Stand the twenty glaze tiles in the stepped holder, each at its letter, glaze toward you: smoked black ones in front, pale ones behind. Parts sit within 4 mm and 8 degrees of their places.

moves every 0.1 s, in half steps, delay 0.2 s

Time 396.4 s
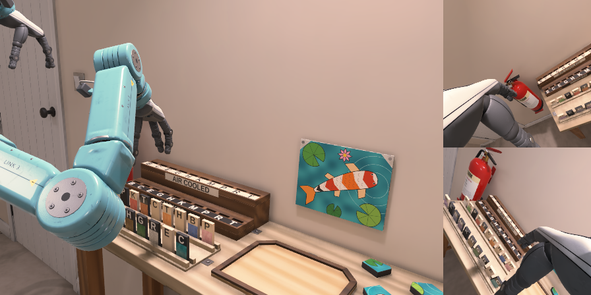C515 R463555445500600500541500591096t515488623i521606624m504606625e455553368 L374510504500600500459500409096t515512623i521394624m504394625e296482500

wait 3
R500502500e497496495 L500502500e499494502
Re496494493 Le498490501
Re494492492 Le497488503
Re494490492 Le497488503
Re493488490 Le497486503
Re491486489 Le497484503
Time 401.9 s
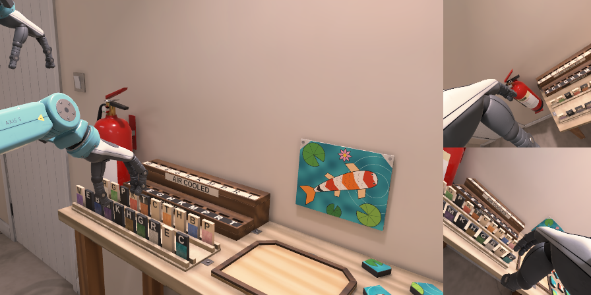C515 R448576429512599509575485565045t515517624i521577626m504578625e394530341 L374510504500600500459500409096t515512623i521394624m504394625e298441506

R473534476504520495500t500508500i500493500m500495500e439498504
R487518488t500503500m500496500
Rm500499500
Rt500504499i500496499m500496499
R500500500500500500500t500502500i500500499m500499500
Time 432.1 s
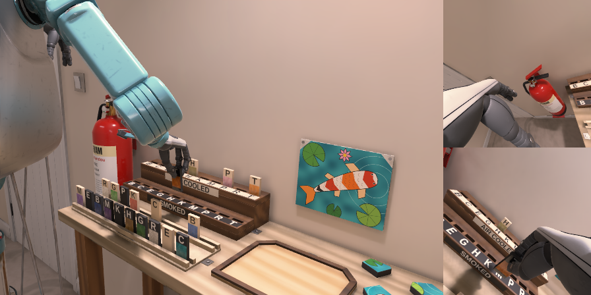C515 R474584501512598515562481576004t515536624i520554626m505555625e472523407 L376510540500600500491500400096t515512623i521394624m504394625e304440517

R600500463e526446482
R598500461
R596504460
R584522465498502499500
R566542471
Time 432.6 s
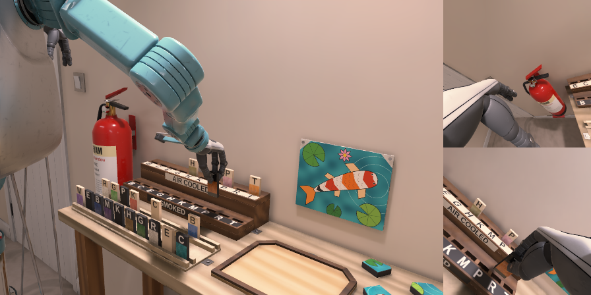C515 R503584491512598515562481576004t515536624i520554626m505555625e481506401 L376510540500600500491500400096t515512623i521394624m504394625e304441517

R540556482
R517558492500500500500
R502536499
R500512500
hold
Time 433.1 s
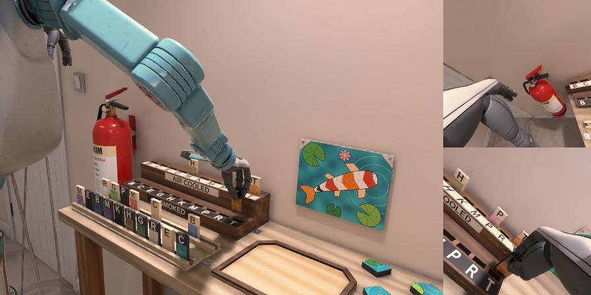C515 R515596486512598514563482576004t515536624i520554626m505555625e479511403 L376510540500600500491500400096t515512623i521394624m504394625e304441517

hold
R500500500
R500504500
R499510502501500502500
R501512502501502502500
R502510501
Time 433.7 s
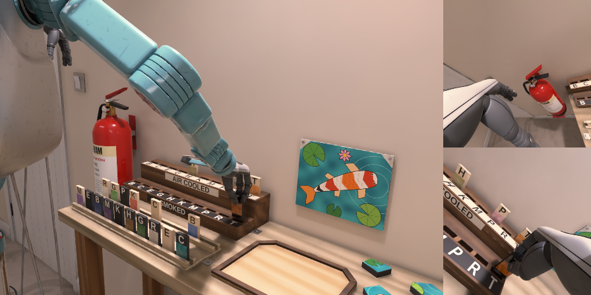C515 R515597486512598514563482576004t515536624i520554626m505555625e479512404 L376510540500600500491500400096t515512623i521394624m504394625e304441517

R500510500
R500512500
R500512500
R500512500
R500512500
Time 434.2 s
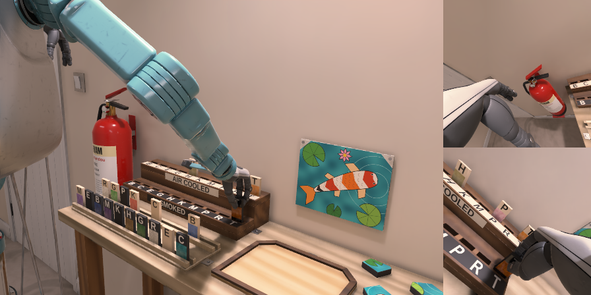C515 R516600486511598514564482575004t515536624i520554626m505555625e478515405 L376510540500600500491500400096t515512623i521394624m504394625e304441517

R500512500m499495498
R500512500
R500510500
R500506500
hold
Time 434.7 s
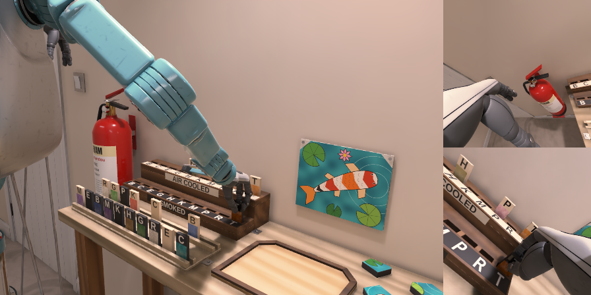C515 R516603486511598514564482575004t515536624i520554626m503555625e476517406 L376510540500600500491500400096t515512623i521394624m504394625e304441517

hold
R499502498t501510497i500493497m500498499
Rt500501500i500499500m500499500
Rt500499500i500501500m500501500
R501498498t500499500i500501500m500502500
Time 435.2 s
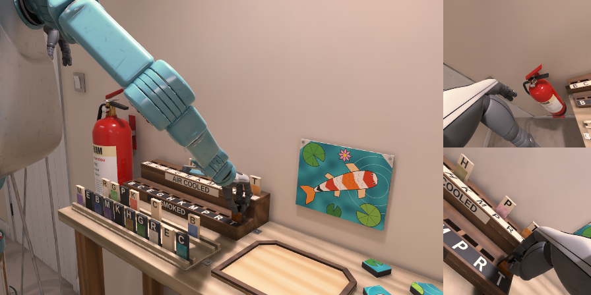C515 R515604486511598514564482575004t515536624i520555626m503556625e476518406 L376510540500600500491500400096t515512623i521394624m504394625e304441517

R501480498t500498500i500502500m500502500
R501454498t500498500i500503500m500503500e520460487
R492426492t500494500i500509500m500507500e525436472
R481412480t501496500i500507499m501506500e514426456
R459428455t501498500e479448434
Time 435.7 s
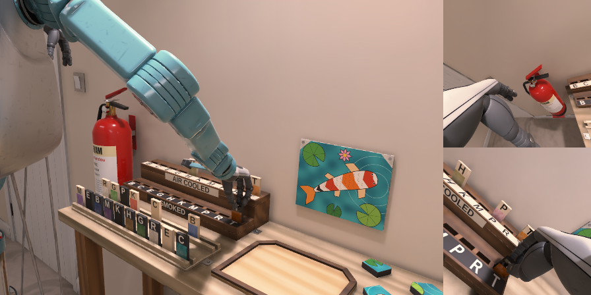C515 R515597486511598514564482575011t514532624i520558626m503559625e478514404 L376510540500600500491500400096t515512623i521394624m504394625e304441517

R441454429501498498500i501501500e435482413
R432480415e398510405
R429500412502500499500e381520415
R429516414502500499500e367524427
R429526414e358524444
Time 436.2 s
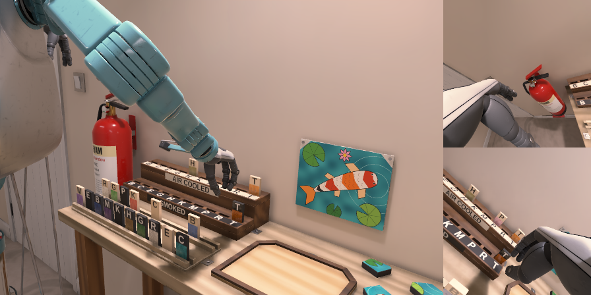C515 R500584468512598515563481575020t515529624i521564626m504564625e462505382 L376510540500600500491500400096t515512623i521394624m504394625e304440517

R430534416501500498500e357520460
R433542421e373514477
R448550440e415514493
R468552460500498500500e456514502
R486536482
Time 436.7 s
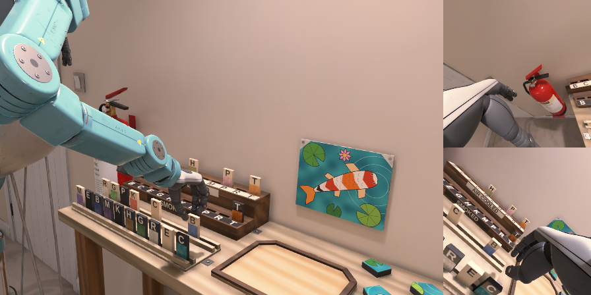C515 R483593447513598516563479575020t515529624i521564626m504564625e429510373 L376510540500600500491500400096t515512623i521394624m504394625e304440517

R495514495
hold
hold
hold
hold
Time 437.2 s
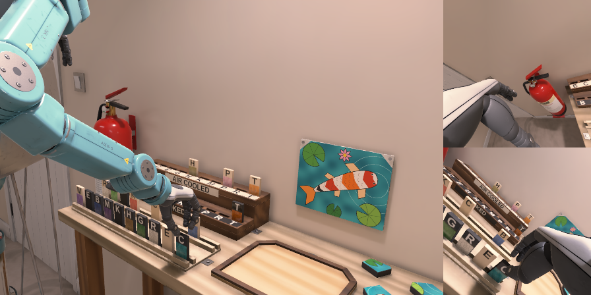C515 R481598445513598516562479575020t515529624i521564626m504564625e427512373 L376510540500600500491500400096t515512623i521394624m504394625e304440517

hold
hold
R500520500t500504500i500495500m500496500
R502538501t500505500i500494500m500495500
R502542501500498500500t500505500i500493500m500495500
